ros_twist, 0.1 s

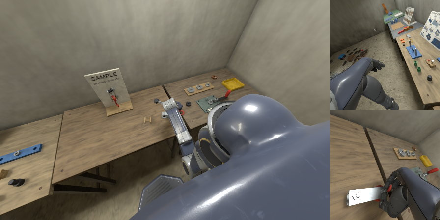R 444 -380 862, 0 0 -100, 48 -88 0, 4, tips 17 32 107, 18 60 109, 6 43 65, -9 41 58, -21 40 53. L 341 480 1231, 25 8 -97, -3 -100 -9, 96, tips 15 12 123, 21 -106 124, 4 -106 125, -13 -107 122, -28 -104 102. Base. Head -36 53. Camera 92 -43 1523, 49 -36 -80, -59 -81 0

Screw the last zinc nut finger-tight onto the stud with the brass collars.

right_twist: {linear: {x: -0.001, y: 0.001, z: -0.019}, angular: {x: 0.00, y: 0.00, z: 0.00}}
right_gripper: {position: 0.000}
right_thumb: {thumb_x: 0.000, thumb_y: 0.000, thumb_z: 0.000}
right_index: {index_x: 0.000, index_y: 0.000, index_z: 0.000}
right_middle: {middle_x: 0.000, middle_y: 0.000, middle_z: 0.000}
right_ring: {ring_x: 0.000, ring_y: 0.000, ring_z: 0.000}
right_little: {little_x: -0.003, little_y: 0.010, little_z: -0.014}
left_twist: {linear: {x: -0.004, y: 0.003, z: 0.000}, angular: {x: 0.00, y: 0.00, z: 0.00}}
left_gripper: {position: 0.096}
left_thumb: {thumb_x: 0.000, thumb_y: 0.000, thumb_z: 0.000}
left_index: {index_x: 0.000, index_y: 0.000, index_z: 0.000}
left_middle: {middle_x: 0.000, middle_y: 0.000, middle_z: 0.000}
left_ring: {ring_x: 0.000, ring_y: 0.000, ring_z: 0.000}
left_little: {little_x: 0.000, little_y: 0.000, little_z: 0.000}
cmd_vel: {linear: {x: 0.000, y: 0.000}, angular: {z: 0.00}}
head: {pan: 0.00, tilt: 0.00}
